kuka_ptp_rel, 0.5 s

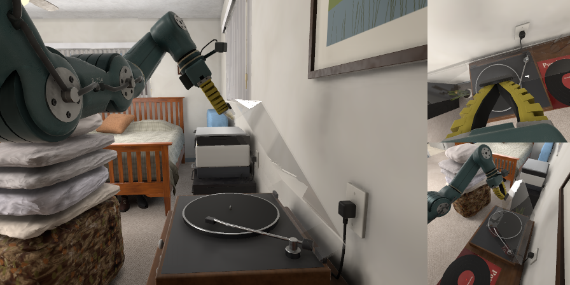R joints 9 38 46 34 -34 -109 -113, 500 -252 378, 0 -54 -84, -100 0 0, 0. Torso joints 405. Camera -190 -201 415, 98 -4 -17, -4 -100 -2

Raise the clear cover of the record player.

PTP_REL {A1 9.55, A2 17.32, A3 -8.15, A4 -10.47, A5 7.90, A6 2.75, A7 -5.37}
GRIP(0.5)
